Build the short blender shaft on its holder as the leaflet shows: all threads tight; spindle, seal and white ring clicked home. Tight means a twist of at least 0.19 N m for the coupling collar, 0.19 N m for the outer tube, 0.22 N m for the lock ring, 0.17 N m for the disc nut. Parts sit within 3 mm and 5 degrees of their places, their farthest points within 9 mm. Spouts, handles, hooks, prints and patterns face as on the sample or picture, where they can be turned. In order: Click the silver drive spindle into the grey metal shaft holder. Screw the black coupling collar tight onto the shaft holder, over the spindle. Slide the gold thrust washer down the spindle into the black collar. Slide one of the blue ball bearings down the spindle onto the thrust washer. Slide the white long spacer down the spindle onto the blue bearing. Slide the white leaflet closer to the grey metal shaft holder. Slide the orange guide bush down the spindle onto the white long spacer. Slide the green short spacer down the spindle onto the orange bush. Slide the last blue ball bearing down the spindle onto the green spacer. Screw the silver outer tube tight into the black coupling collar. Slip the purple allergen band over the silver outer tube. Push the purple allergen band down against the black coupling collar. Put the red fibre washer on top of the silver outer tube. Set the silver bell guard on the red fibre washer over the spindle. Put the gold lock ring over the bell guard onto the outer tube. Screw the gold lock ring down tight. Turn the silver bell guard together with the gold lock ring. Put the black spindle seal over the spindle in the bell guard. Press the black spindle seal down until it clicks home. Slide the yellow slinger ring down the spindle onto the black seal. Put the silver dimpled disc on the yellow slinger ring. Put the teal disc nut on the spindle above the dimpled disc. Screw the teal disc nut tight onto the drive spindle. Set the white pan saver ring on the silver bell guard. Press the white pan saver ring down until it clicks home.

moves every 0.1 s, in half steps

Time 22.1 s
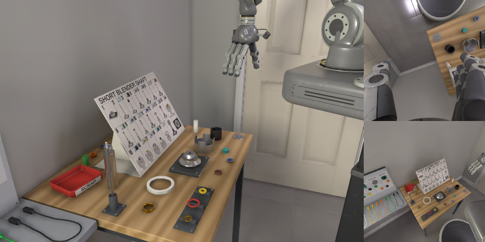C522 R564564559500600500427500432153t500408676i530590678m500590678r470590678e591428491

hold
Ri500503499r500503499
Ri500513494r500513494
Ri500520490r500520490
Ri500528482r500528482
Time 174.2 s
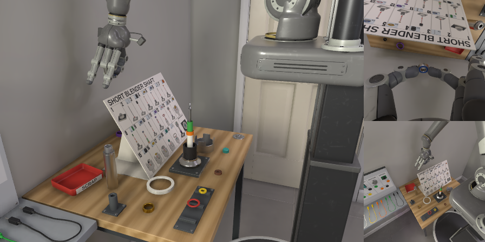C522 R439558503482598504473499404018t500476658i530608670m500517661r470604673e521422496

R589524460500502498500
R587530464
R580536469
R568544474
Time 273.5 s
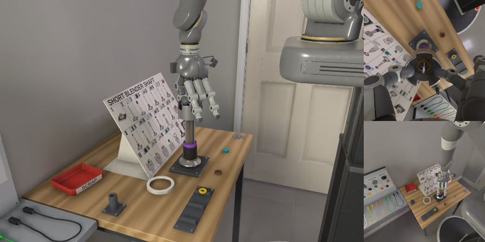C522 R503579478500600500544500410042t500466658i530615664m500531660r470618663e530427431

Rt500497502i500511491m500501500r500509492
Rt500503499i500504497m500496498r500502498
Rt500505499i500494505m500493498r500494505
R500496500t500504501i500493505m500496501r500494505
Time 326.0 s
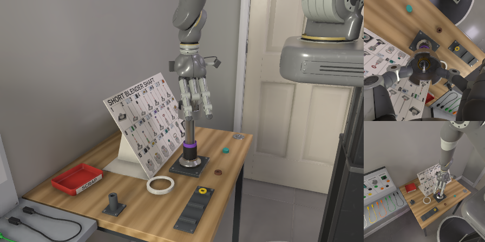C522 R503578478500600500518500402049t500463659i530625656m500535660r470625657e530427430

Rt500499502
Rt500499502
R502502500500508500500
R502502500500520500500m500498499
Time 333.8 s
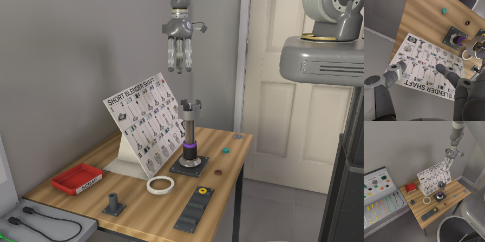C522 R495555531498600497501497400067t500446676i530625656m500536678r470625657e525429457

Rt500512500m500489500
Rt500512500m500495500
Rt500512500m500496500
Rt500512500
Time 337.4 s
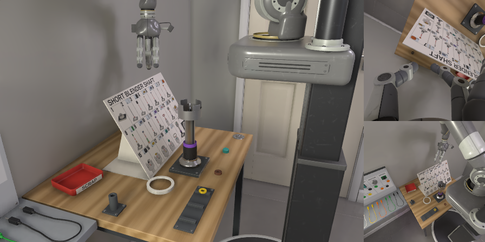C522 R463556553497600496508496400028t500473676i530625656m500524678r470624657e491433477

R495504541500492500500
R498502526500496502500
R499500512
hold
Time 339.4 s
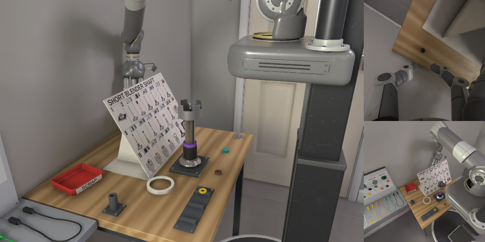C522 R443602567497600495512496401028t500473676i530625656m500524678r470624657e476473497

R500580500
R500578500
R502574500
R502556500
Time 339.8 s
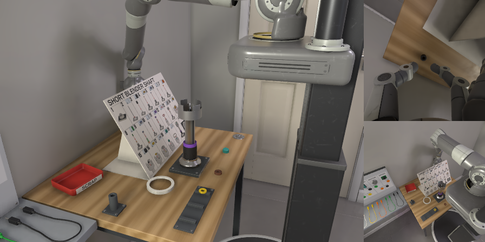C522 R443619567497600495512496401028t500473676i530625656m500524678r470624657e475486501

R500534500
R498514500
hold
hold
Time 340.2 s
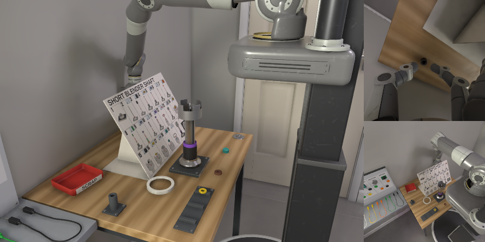C522 R443624567497600496512496401028t500473676i530625656m500524678r470624657e475489502

hold
R500506498
R500512498
R500520500
R500524500
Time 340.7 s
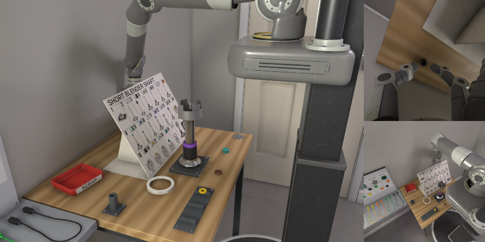C522 R443626567497600496512496401028t500473676i530625656m500524678r470624657e475491502

R500522500
R500512500
R500504500
R500502500
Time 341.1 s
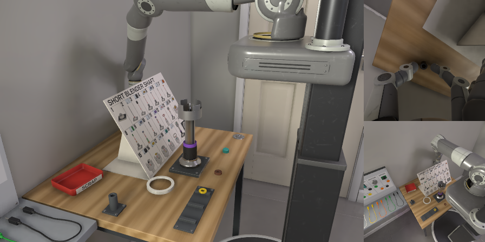C522 R443629567497600496512496401028t500474676i530625656m500524678r470624657e475494502

Rt500505500m500495500
Rm500494500
Rt500505500
Rt500506500m500494500
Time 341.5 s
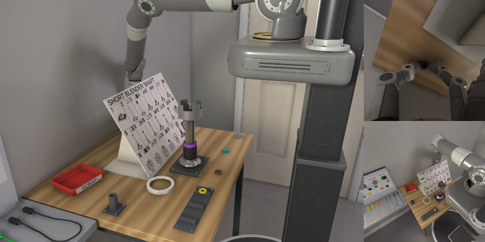C522 R443629567497600496512496401018t500478676i530625656m500519678r470624657e475494502

Rt500506500m500494500
Rm500498500
Rt500503499i500499501m500495498r500499500
Rt500505498i500493506m500491496r500496503
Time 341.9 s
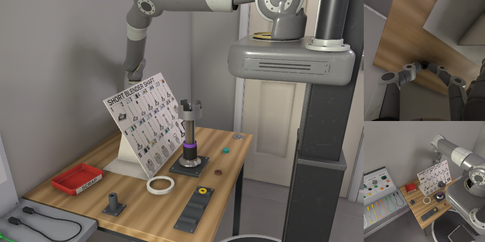C522 R443629567497600496512496401015t500480677i530625657m500518679r470622659e475494502

Rt500505497m500489495r500492507
Rt500507497i500493506m500489496r500492506
Ri500492506r500494505
Ri500492506r500495504
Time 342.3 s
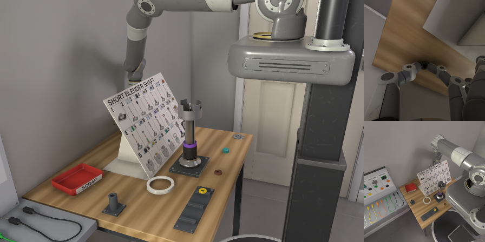C522 R443629567497600496512496401013t500480676i530615665m500517678r470612667e475494502

Ri500492506r500493504
R500498500i500492505r500496503
R500488500i500492505
R500472500i500492504
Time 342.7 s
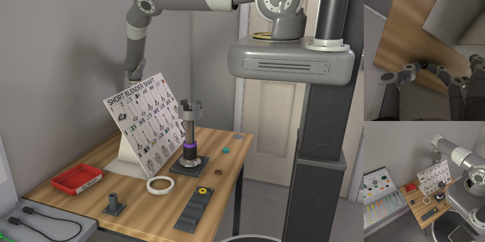C522 R443628566497600496512496401013t500480676i530606671m500517678r470606671e475493502

R500448500i500492504
R500428500
R500418500i500493503
R500416500
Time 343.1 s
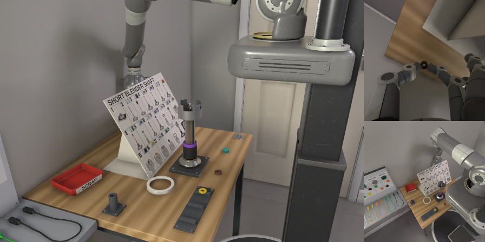C522 R443612567496600496512497401013t500480676i530597675m500517678r470608671e474482499

R500418500
R500422500
R500422500
R500422500
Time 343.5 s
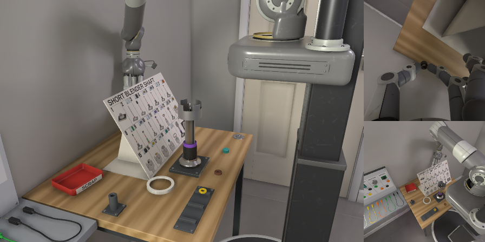C522 R443594567496600496512497401013t500480676i530595676m500517678r470608671e476469495

R498420500
R500418500
R500418500
R500422500
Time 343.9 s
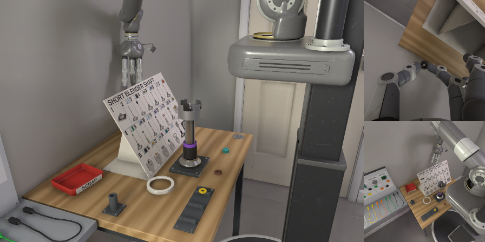C522 R443576566496600496512497401013t500480676i530595676m500517678r470608671e479458492

R500422502e520456494
R500422498e521456492
R501422494e521456486
R504430480
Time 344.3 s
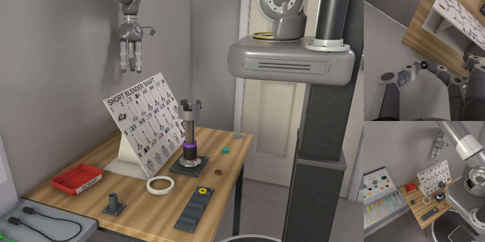C522 R443559566496600496512496401013t500480676i530595676m500517678r470608671e484448489

R516460448500504498500
R527492415500510498500
R531504399500512500500
R535504399500514500500
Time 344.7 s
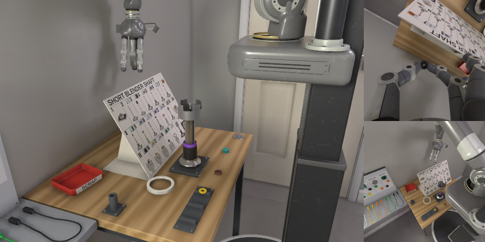C522 R449556547496600497505497400013t500480676i530595676m500517678r470608671e488437475

R540504402498518498500
R542506402498518498500
R542510402500518498500
R540516404500518498500
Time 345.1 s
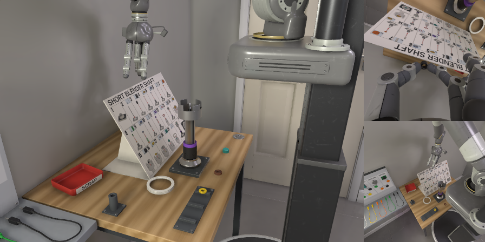C522 R459558525496600497490497401013t500480676i530595676m500517678r470608671e495428460

R537522413500514500500
R529526423498508500500
R519520444498504498500
R511512465
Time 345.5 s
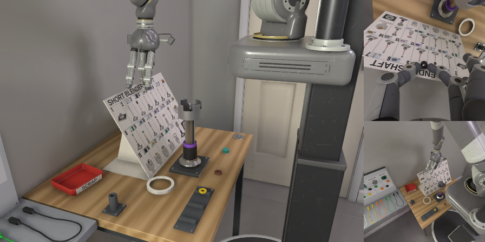C522 R465563511496600497484497401013t500480676i530595676m500517678r470608671e500424451

R505504484
hold
R500500502
hold
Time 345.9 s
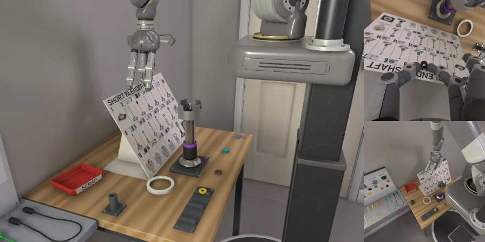C522 R465563509496600497484496401013t500480676i530595676m500517678r470608671e501424450

hold
hold
B496500500
B484500500
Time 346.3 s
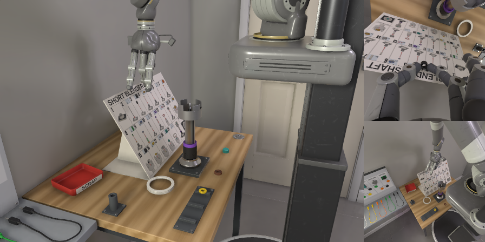C522 R466563509496600497484496401013t500480676i530595676m500517678r470608671e501424450

B469500500
B456500500
B449500500
B448500500
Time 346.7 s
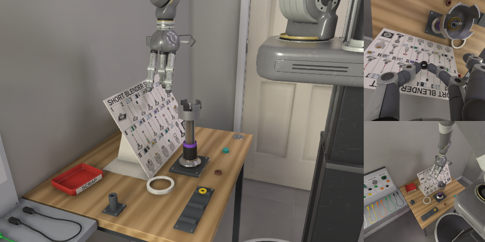C522 R485563502496600497484496401013t500480676i530595676m500517678r470608671e517424444

B454500500
B465500500
B481500500
hold
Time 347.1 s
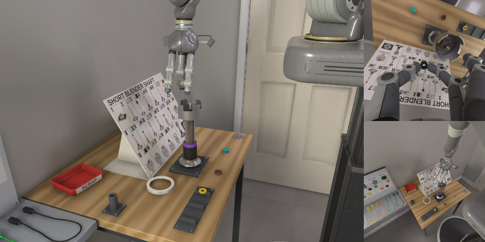C522 R497563497496600497484496401013t500480676i530595676m500517678r470608671e532424438

hold
hold
hold
hold
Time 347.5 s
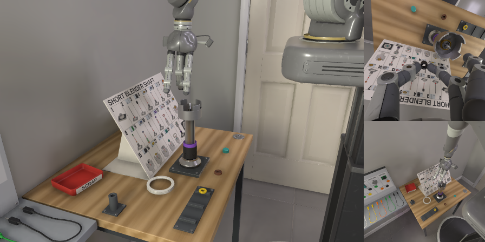C522 R497563497496600497484496401013t500480676i530595676m500517678r470608671e532424438

hold
hold
R505500490
R510502477500502500500
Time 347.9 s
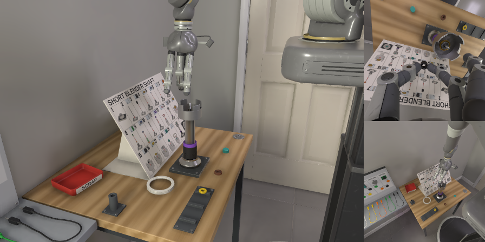C522 R497563496496600497484496401013t500480676i530595676m500517678r470608671e532424438

R514508459500506500500
R521514442500510500500
R522512434500510500500
R521508438500508500500
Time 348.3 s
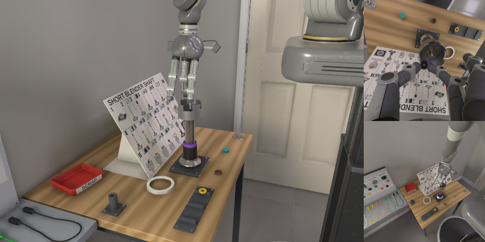C522 R501566483496600497478496403013t500480676i530595676m500517678r470608671e537421432

R514510457500506500500
R506512477500504500500
R501508492
hold
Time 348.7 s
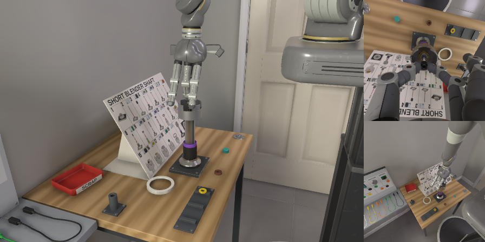C522 R503568479496600498475497403013t500480676i530595676m500517678r470608671e539421429

R502500500
hold
hold
R500504500498494500500
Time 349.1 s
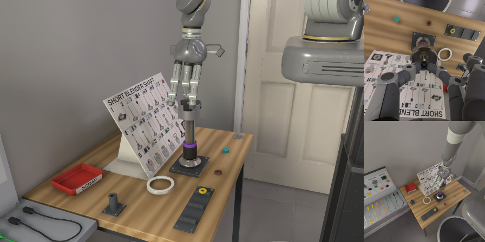C522 R503568479496600497476496403013t500480676i530595676m500517678r470608671e539421429

R500510500498490500500
R500520500
R500528500500498500500
R500526500
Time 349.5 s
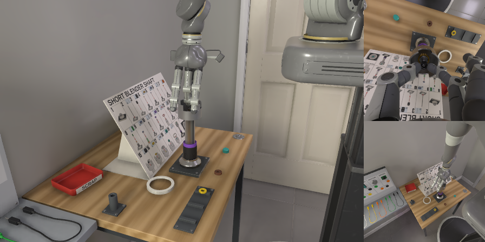C522 R503573478496600497480496402013t500480676i530595676m500517678r470608671e535423431

R500520500
R502516500
R502514502
R500514500
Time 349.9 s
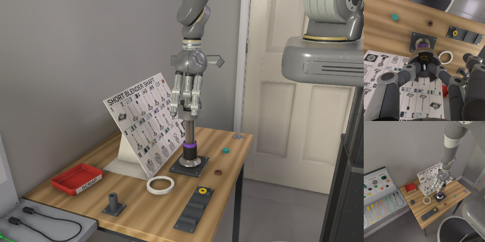C522 R503576479496600497480496402013t500480676i530595676m500517678r470608671e532425432

R500512500
hold
hold
hold
R500500500t500504499m500495499
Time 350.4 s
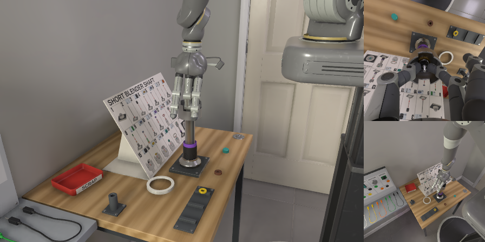C522 R503577479496600497480496402013t500480676i530595676m500517678r470608671e531426432

Rt500499500m500499500
Rt500498500m500501500
Rt500497500m500502499
Rt500497500m500503499
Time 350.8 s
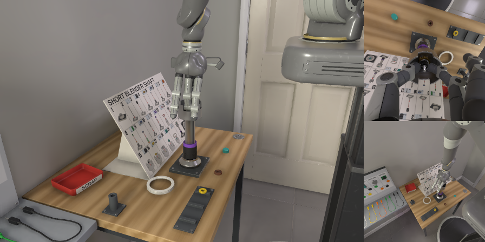C522 R503577478496600496480496402017t500478676i530595676m500518678r470608671e531426432

hold
Rt500497500
hold
Rt500497500
R500498500502500496500
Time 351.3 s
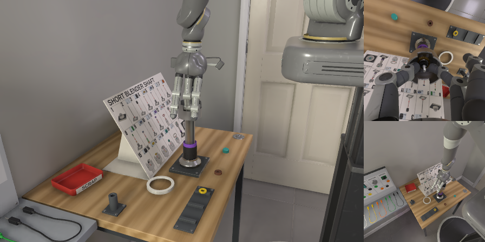C522 R503577478496600496480496402020t500477675i530595676m500520678r470608671e531426432

R500498500503500494500
R500500500506500495500
R500500502504500496500t500497501
R500500502502500498500
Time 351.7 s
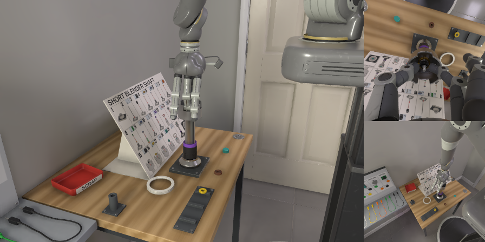C522 R503577478500600499480499402021t500476675i530595676m500520678r470608671e531428428

hold
hold
Rt500503501i500529481m500496501r500517486
Rt500504500
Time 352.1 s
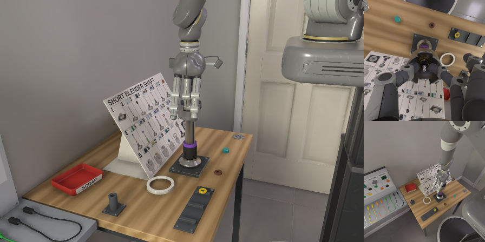C522 R503577478500600500480500402021t500476676i530596675m500520678r470608670e531428428

Rt500504500m500495500
Rt500505500i500509493m500494500
Rt500505500m500499499
Rt500505500
